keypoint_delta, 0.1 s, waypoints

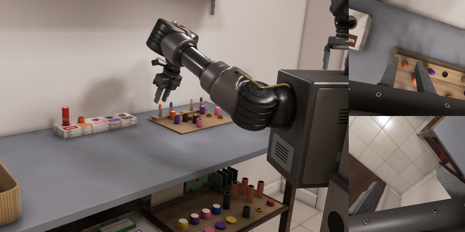R 689 197 1474, 0 100 0, -98 0 -17, 110. L -40 366 1455, -28 91 29, 72 0 69, 32. Base. Camera 460, 1 29 96, 100 -5 0

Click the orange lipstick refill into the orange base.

R500500500 L500522500 B500500500
